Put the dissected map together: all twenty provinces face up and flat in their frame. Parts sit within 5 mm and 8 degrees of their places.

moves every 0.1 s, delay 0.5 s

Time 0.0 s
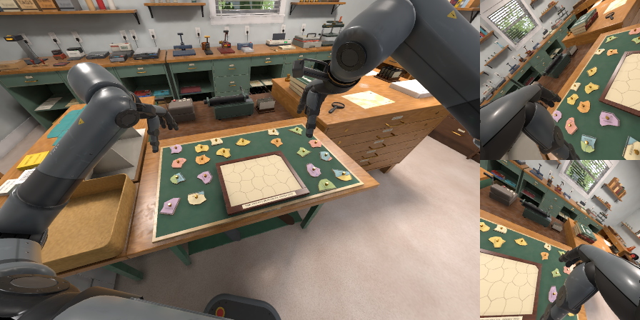C545 R547559348500600500516500599096t517487622i529606624m506607625r482607621e611545276 L440578356501600500483500401096t517513622i529394623m506393625r482393621e387583275

hold
R500497500 L500497500
R500490500e500491500 L500490500e500491500
R500482500e500482500 L500482500e500482500
R500477499e500477500 L500477499e500478500
R500479499e500479500 L500478499e500479500
R500483500e501482499 L500483500e500481498
R500492500e501490499 L500492500
R500498500
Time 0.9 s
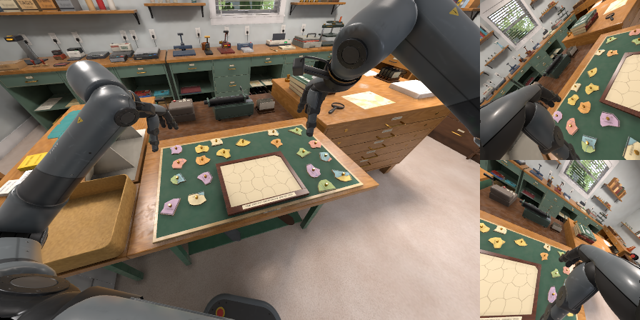C545 R547559348500600500516500599096t517487622i529606624m506607625r482607621e611546276 L440578356501600500483500401096t517513622i529394623m506393625r482393621e387584275

hold
hold
hold
hold
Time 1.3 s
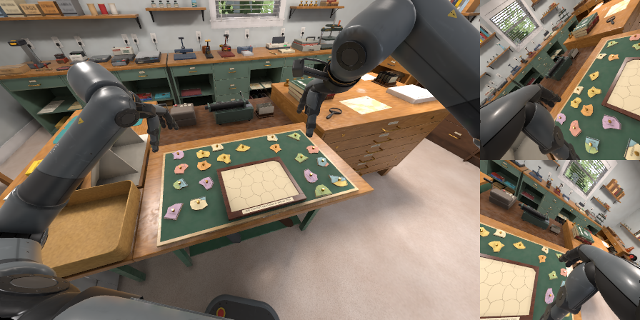C545 R547559348500600500516500599096t517487622i529606624m506607625r482607621e611546277 L440579356501600500483500401096t517513622i529394623m506393625r482393621e388584275

B500500495
B500500485
B500500471
R502500500 L502499501 B500500457
R504500499 B500500446
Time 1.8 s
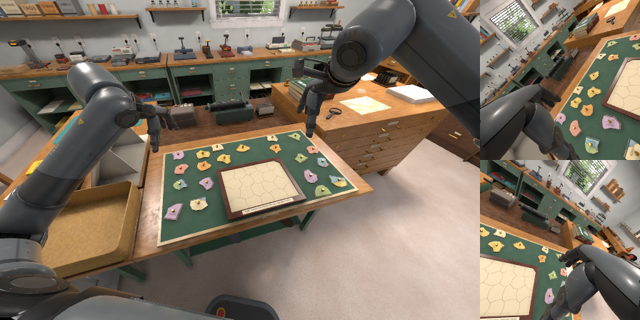C545 R547559348500600500516500599096t517487622i529606623m506607625r482607621e611545276 L440578355501600500483500401096t517513622i529394623m506393625r482393621e387583275

L503499500 B500500437
B500500431
B500500426
L500500500 B500500423
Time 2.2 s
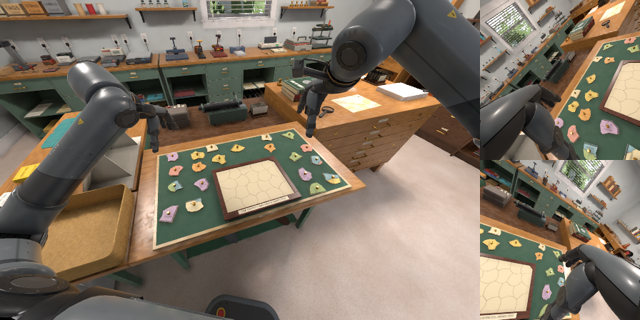C545 R547559348501600500516500599096t517487622i529606623m506607625r482607621e610545278 L440579355501600500483500401096t517513622i529394623m506393625r482393621e387583273

B500500421
B500500422
B500500426
B500500431
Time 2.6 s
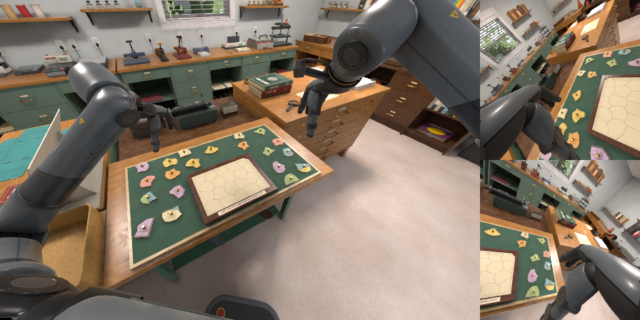C545 R548559347500600500516500599096t517487622i529606623m506607625r482607621e609545279 L440578356501600500483500401096t517513622i529394623m506393625r482393621e386583272

L499500499 B500500439
B500500449
L499500499 B500500461
B500500473
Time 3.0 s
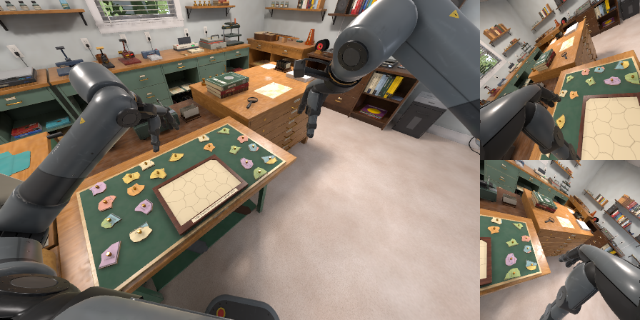C545 R547559347500600500516500599096t517487622i529606623m506607625r482607621e609545279 L440578356501600500483500401096t517513622i529394623m506393625r482393621e386583272

R498500500 L498500499 B500500486
R497500500 L497500499 B503500496
B512500501
B524500502
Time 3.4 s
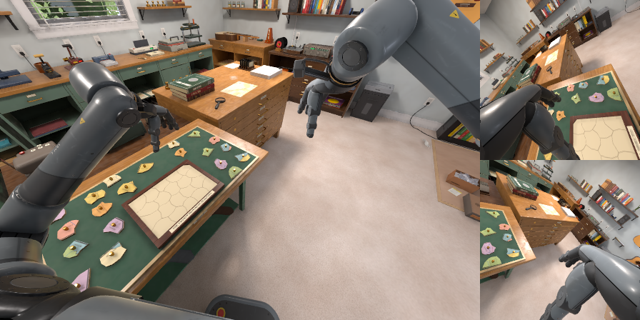C545 R547559347500600500516500599096t517487622i529606623m506607625r482607621e610545278 L440578356500600500483500401096t517513622i529394623m506393625r482393621e386583274

R501502505 B536500501
B546500500
B555500500
B560500500
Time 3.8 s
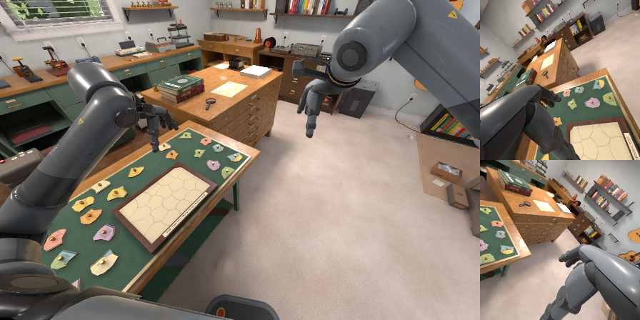C545 R547559348500600500516500599096t517487622i529606623m506607625r482607621e611545276 L440578356500600500483500401096t517513622i529394623m506393625r482393621e387583275

B564500500
B564500500
B561500500
B557500500
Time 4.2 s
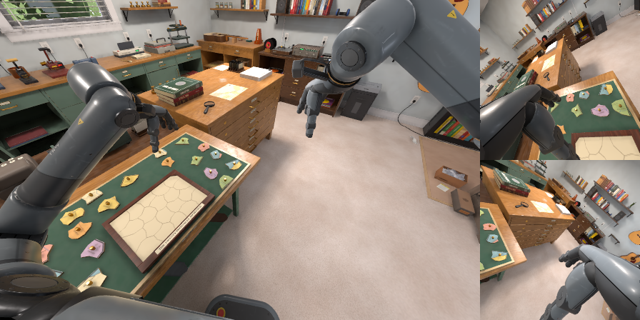C545 R547559348500600500516500599096t517487622i529606623m506607625r482607621e610545274 L440578356501600500483500401096t517513622i529394623m506393625r482393621e387583272

B551500500
B540500500
B529500500
B517500500
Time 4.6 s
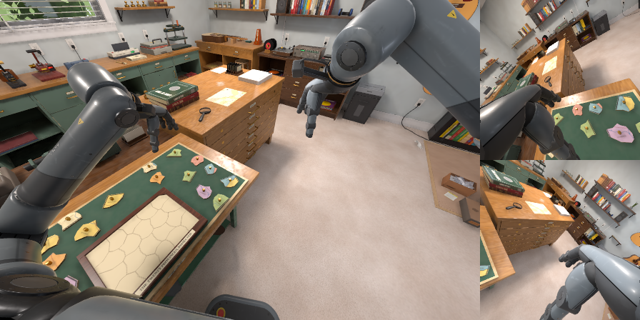C545 R547559348500600500516500599096t517487622i529606623m506607625r482607621e610545273 L440578355501600500483500401096t517513622i529394623m506393625r482393621e387583272

hold
hold
hold
hold
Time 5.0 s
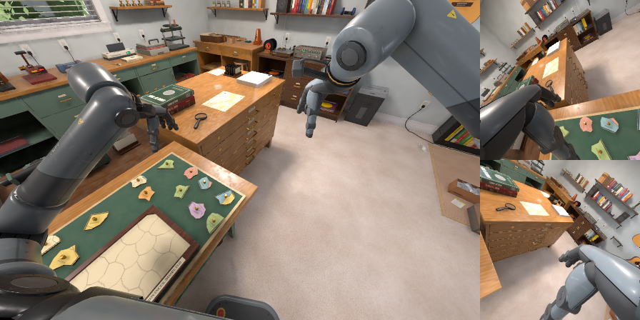C545 R547560347500600499516501599096t517487622i529606623m506607625r482607621e610545274 L440579355501600500483500401096t517513622i529394623m506393625r482393621e387583272

hold
hold
B500500503
B500500511
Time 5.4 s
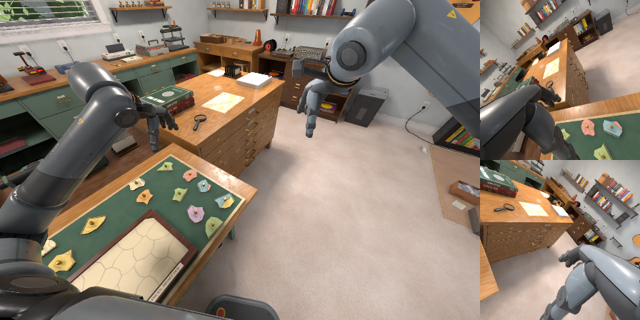C545 R547559348500600500516500599096t517487622i529606623m506607625r482607621e611545277 L440578356501600500483500401096t517513622i529394623m506393625r482393621e388583275

B499500521
B499500531
R497500501 L498500500 B498500539
L498500500 B498500547
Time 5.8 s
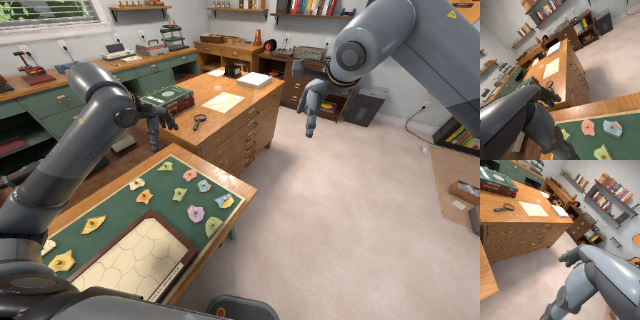C545 R547559348500600500516500599096t517487622i529606623m506607625r482607621e611545276 L440578355501600500483500401096t517513622i529394623m506393625r482393621e387583275

L498500499 B498500554
B498500560
B498500566
B497500572
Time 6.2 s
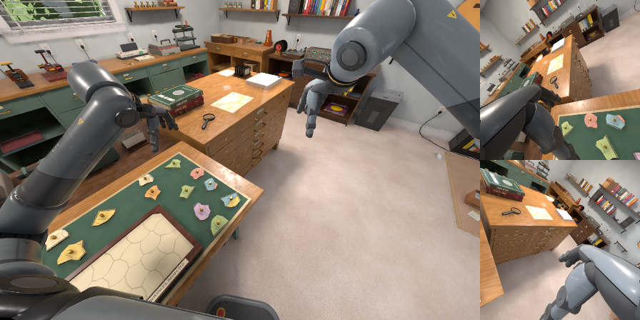C545 R547559348500600500516500599096t517487622i529606623m506607625r482607621e611545275 L440578356500600500483500401096t517513622i529394623m506393625r482393621e388583277

R499500500 B497500577
L499500499 B497500581
B497500582
B497500584
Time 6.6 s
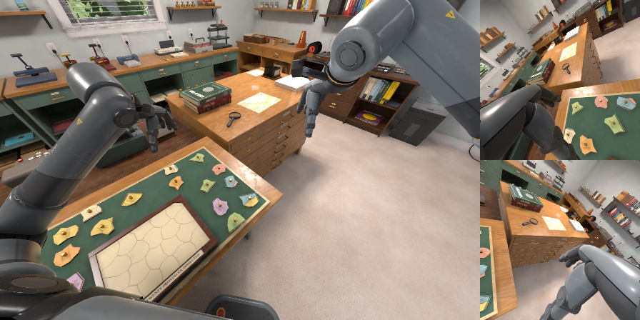C545 R547559348500600500516500599096t517487622i529606623m506607625r482607621e612545274 L439578355501600500483500401096t517513622i529394623m506393625r482393621e389583278

R500499499 L500499499 B497500584
B497500584
B497500582
B497500579
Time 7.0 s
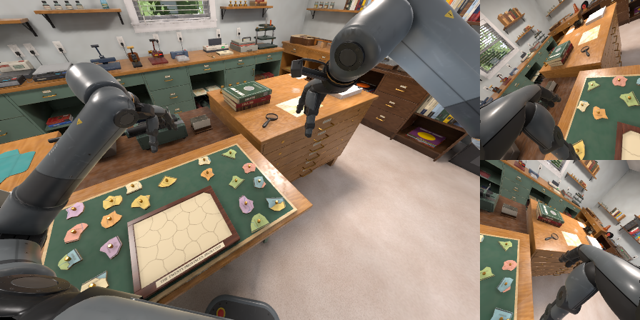C545 R547559348500600500516500599096t517487622i529606623m506607625r482607621e612545273 L439578355501600500483500401096t517513622i529394623m506393625r482393621e389583278

B497500576
B497500571
B497500565
L501500500 B498500558
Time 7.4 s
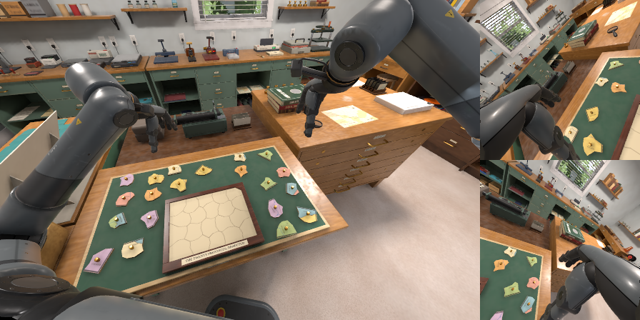C545 R546559348500600499516500599096t517487622i529606623m506607625r482607621e612545273 L439578355501600500483500401096t517513622i529394623m506393625r482393621e389583278

B498500551
R502500500 B498500543
B499500535
L502499500 B499500527
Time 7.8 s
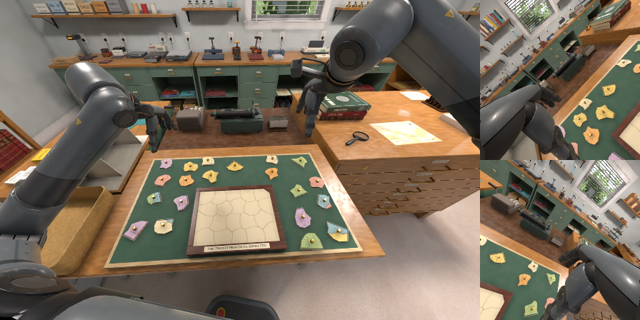C545 R546559348501600500516500599096t517487622i529606623m506607625r482607621e612545274 L439578355501600500483500401096t517513622i529394623m506393625r482393621e389583277

B499500517
R502501499 L502500501 B499500508
R502500499
hold
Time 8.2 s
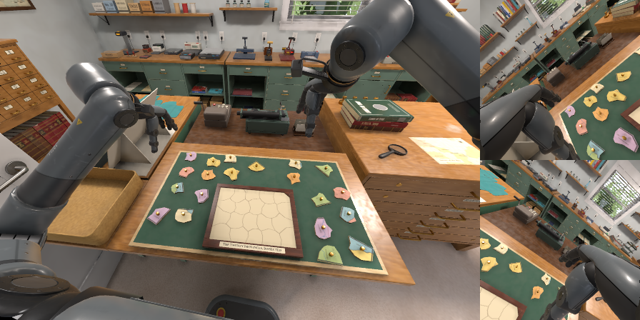C545 R547559348501600500516500599096t517487622i529606623m506607625r482607621e611545275 L439578355501600500483500401096t517513622i529394623m506393625r482393621e388583276

hold
hold
hold
hold
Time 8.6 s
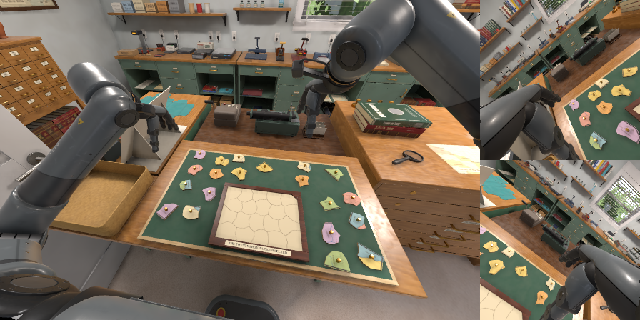C545 R547559347501600500516500599096t517487622i529606623m506607625r482607621e611545276 L440578356501600500483500401096t517513622i529394623m506393625r482393621e388583275

Lr500504501
Lr502523500
Lr505557482
Lr504559456
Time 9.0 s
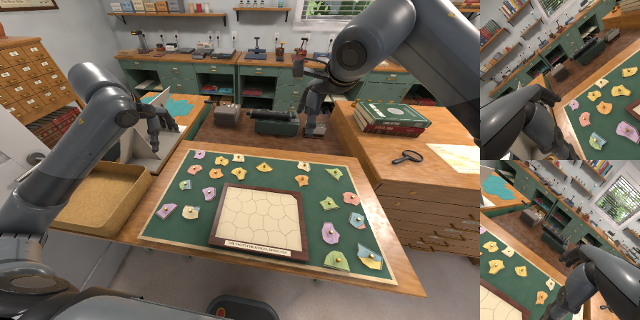C545 R547559348500600500516500599096t517487622i529606623m506607625r482607621e611545276 L440578356501600500483500401096t517513622i529394623m506393625r482393621e387583275

Lr502539451
hold
hold
Lr500500494
Lr500499496
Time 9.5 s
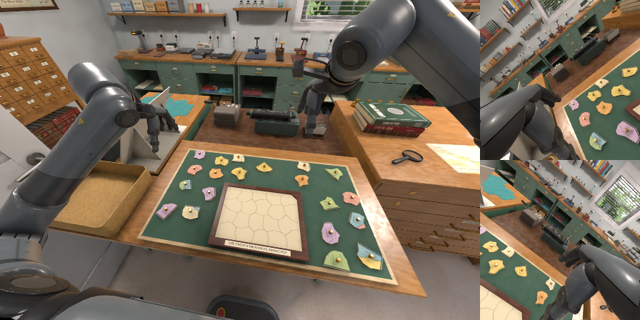C545 R547559348500600500516500599096t517487622i529606623m506607625r482607621e611545276 L440578356501600500483500401096t517513622i529394623m506393625r485422620e387583275

Rr500497501 Lr500499497
Rr502477499
Rr505443481
Rr504440456
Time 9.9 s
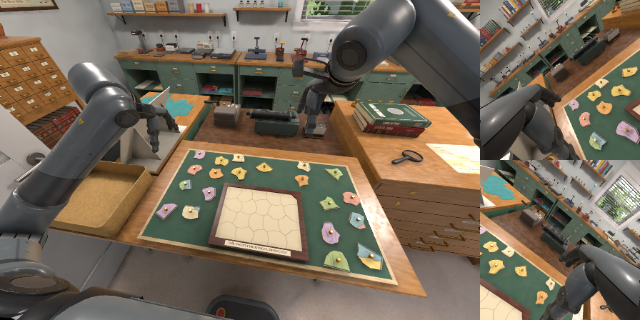C545 R547559348500600500516500599096t517487622i529606623m506607625r482607621e611545276 L440578356501600500483500401096t517513622i529394623m506393625r487461571e387583275

Rr502462451
hold
Rr500499489
Rr500500494
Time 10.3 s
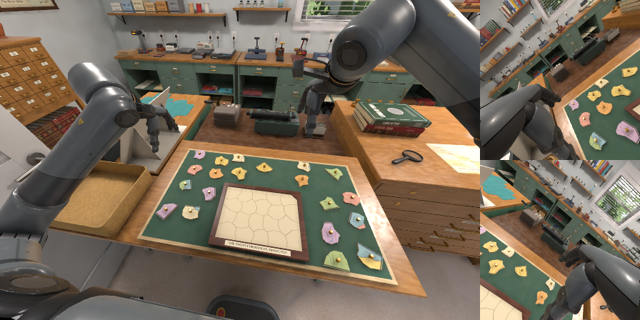C545 R547559348500600500516500599096t517487622i529606623m506607625r483599622e611545276 L440578356501600500483500401096t517513622i529394623m506393625r487460567e388583275

hold
R499500499500500501500
R496501498499500503500
R492503496499500506500e502501498
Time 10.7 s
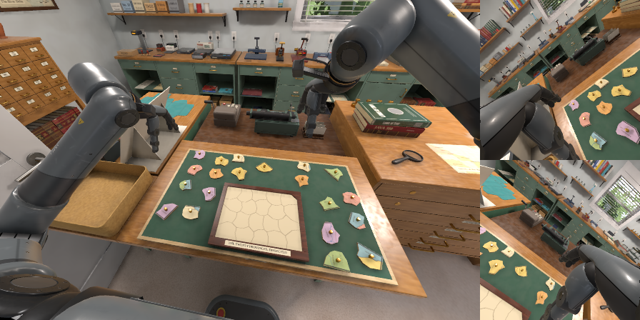C545 R547559348500600500516500599096t517487622i529606623m506607625r487540573e611545276 L440578356501600500483500401096t517513622i529394623m506393625r487460567e387583275

R488504494498499509500e503498496
R484505491497499512500e505497493
R481505488495500515500e505501494
R477503485494501518500e504499494
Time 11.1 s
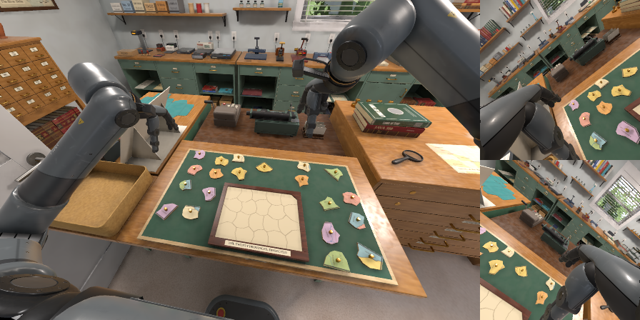C545 R547559347500600500516500599096t517487622i529606623m506607625r487540567e611545276 L440578356501600500483500401096t517513622i529394623m506393625r487460567e387583275

R474503482492502521500e506500492
R473501480490503524500e506501491
R471496479487505527500e507500490
R471493477484507529500e509499487
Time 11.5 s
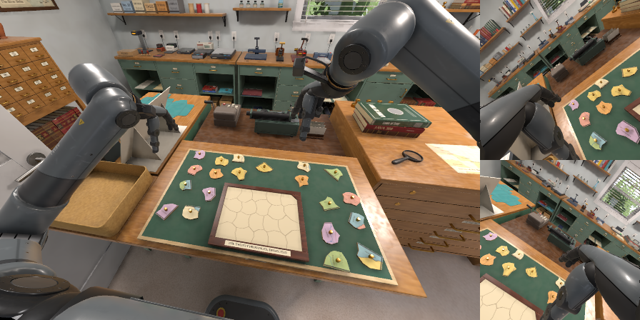C545 R541561345488599496514505599096t517487622i529606623m506607625r487540567e612545275 L440578356501600500483500401096t517513622i529394623m506393625r487460567e388583275

R471487478481510531500e509499487
R473481480478512534500e508498486
R477475483474515535500e510499484
R484468488470517536500e510500483
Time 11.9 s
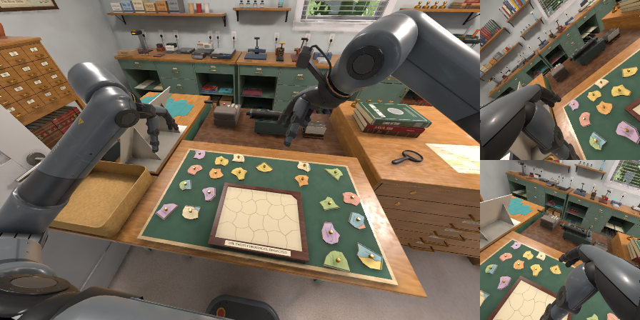C545 R530562337459590487514520597096t517487622i529606623m506607625r487540567e615545271 L440578356501600500483500401096t517513622i529394623m506393625r487460567e388583275

R490462495467519537500e509496482
R498460503464521537500e509497481
R506459511462523537500e508495480
R515462519459524537500e508495479
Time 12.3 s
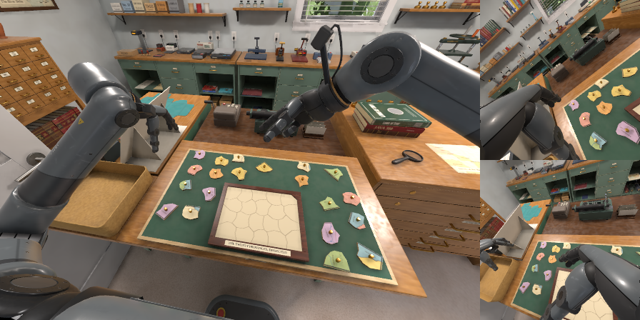C545 R516555328421557476510551586096t517487622i529606623m506607625r487540567e618544266 L440578356501600500483500401096t517513622i529394623m506393625r487460567e388583275

R524467527457525537500e507494479
R533475533455525537500e506494479
R541485537454526537500e505494479
R547497539453526537500e505493478
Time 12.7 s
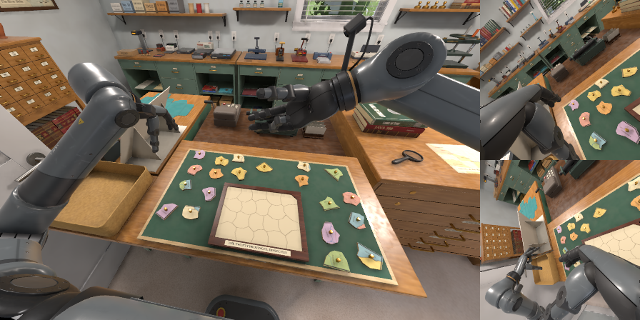C545 R510538326401498489493585552096t517487622i529606623m506607625r487540567e621543259 L440578356501600500483500401096t517513622i529394623m506393625r487460567e387583275

R552508538453527537500e504492478
R555520533454527536500e503493479
R556531527455527536500e502493479
R556540520456528535500
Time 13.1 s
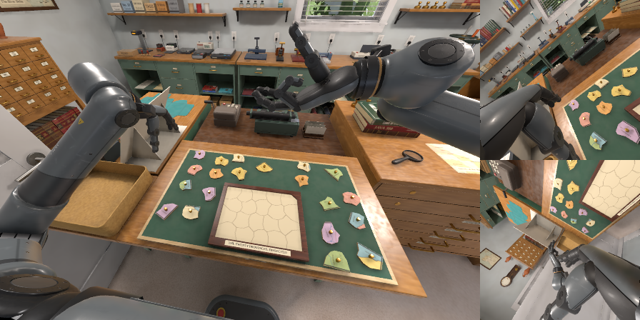C545 R520522338420455540453588505096t517487622i529606623m506607625r487540567e624540250 L440578356501600500483500401096t517513622i529394623m506393625r487460567e388583275

R554548512457528534500
R551551503459528533500
R546554494461527531500
R540554486463527530500
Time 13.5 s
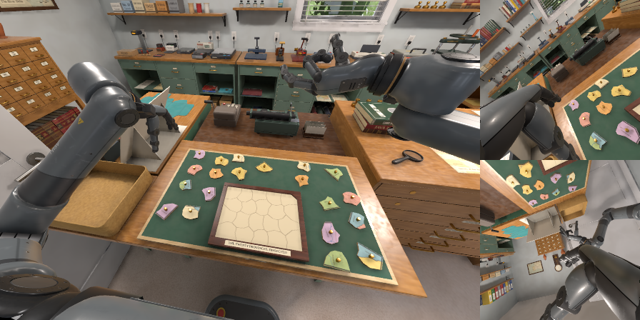C545 R544525356469471591412544484096t517487622i529606623m506607625r487540567e626537241 L440578356501600500483500401096t517513622i529394623m506393625r487460567e388583275

R534553480465526527500
R529551475468525525500
R526547471470524522500
R523544469472523519500
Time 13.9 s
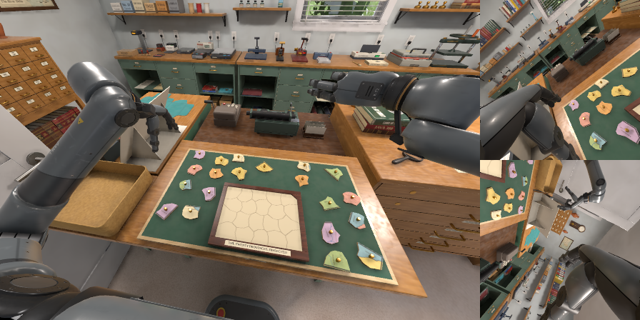C545 R569547361510529595401491514096t517487622i529606623m506607625r487540567e626533233 L440578356501600500483500401096t517513622i529394623m506393625r487460567e387583275

R520540468474522516500
R517535468477520514500
R514529470480517511500
R511523474484514509500
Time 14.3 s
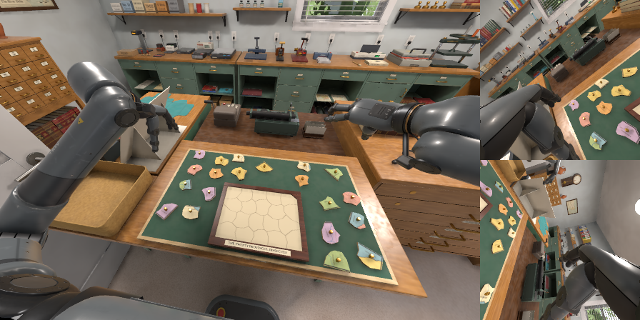C545 R584571352519577561424472559096t517487622i529606623m506607625r487540567e625530226 L440578356501600500483500401096t517513622i529394623m506393625r487460567e388583275

R508518479487512507500
R505512485491508504500
R503507491494505502500
R501503496
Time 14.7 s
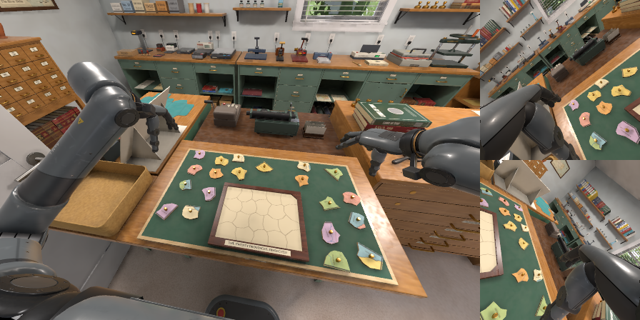C545 R593589337510597522455484588096t517487622i529606623m506607625r487540567e624527221 L440578356501600500483500401096t517513622i529394623m506393625r487460567e387583275

hold
hold
hold
hold
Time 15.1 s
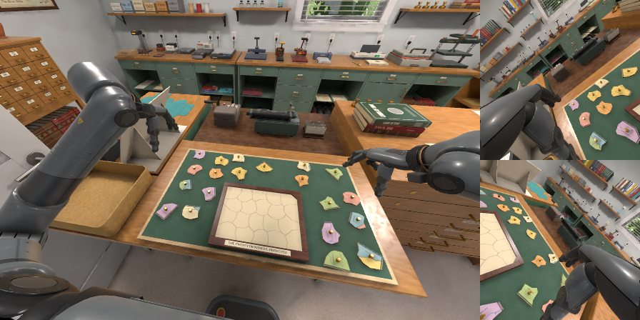C545 R596598326501600502473498596096t517487622i529606623m506607625r487540567e623526218 L440578356501600500483500401096t517513622i529394623m506393625r487460567e387583275

hold
R500499501
hold
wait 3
L504500501500502501500
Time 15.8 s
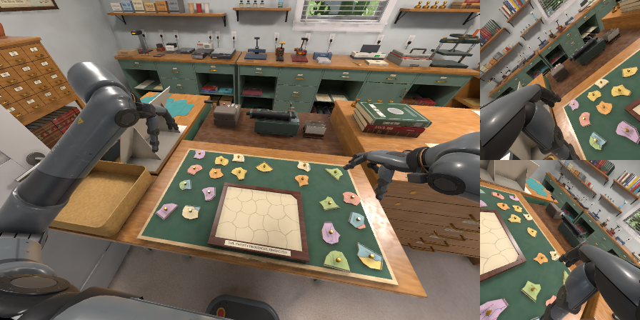C545 R596598325500600500475500597096t517487622i529606623m506607625r487540567e623526218 L440578356501600500483500401096t517513622i529394623m506393625r487460567e387583275

L512500502501505502500e497490503
L520500503502509503500e495484504
L527501503502513504500e494478507
L532505502502517505500e493471508
L533509500501518505500e492466506
L530513498500518505500e492462504
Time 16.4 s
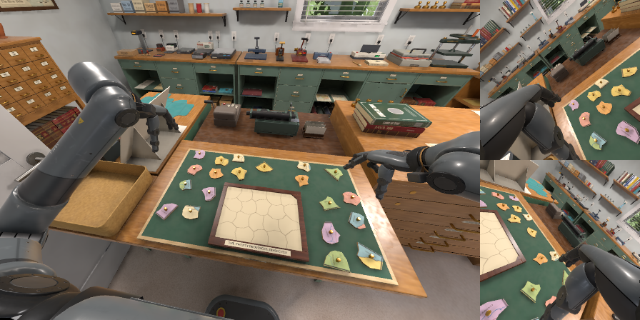C545 R596598326500600500475500597096t517487622i529606623m506607625r487540567e623526218 L441578356500600500482500402096t517513622i529394623m506393625r487460567e388583276

L524518495499517505500e492457501
R499500499 L514522494498515504500e492454496
L503523493497512502500e493454489
L492522493496509500500e494456485
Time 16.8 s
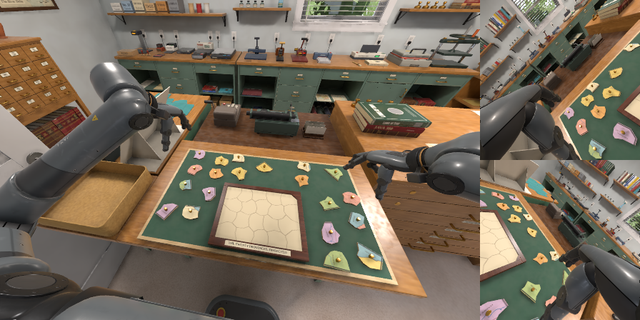C545 R596598326500600500475500597096t517487622i529606623m506607625r487540567e623526218 L451579357494600503465501406096t517513622i529394623m506393625r487460567e385573279

L482520494497505499500e495457480
R500500500 L475517495497501497500e496460476
L471513496498498495500e497465473
L470508497499496494500e498471473
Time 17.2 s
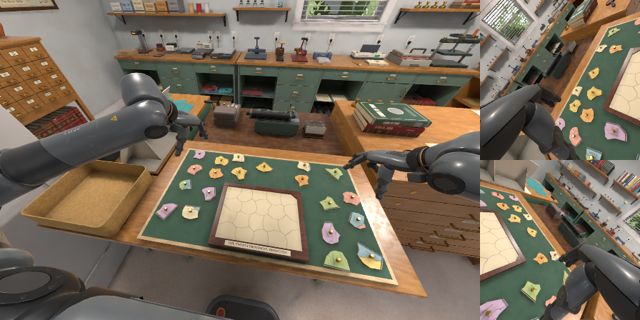C545 R596598325500600500475500597096t517487622i529606623m506607625r487540567e623526218 L461587355487599504443495418096t517513622i529394623m506393625r487460567e382555280

L470505496500494494500
L473502497501494495500
L478501497501495495500
L485500498501496496500
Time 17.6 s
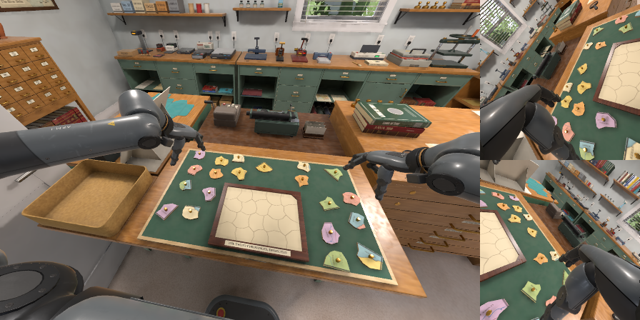C545 R596599325500600500475500597096t517487622i529606623m506607625r487540567e623526218 L455596352488599500437492423096t517513622i529394623m506393625r487460567e380538272

L492500499
L497500500
hold
hold
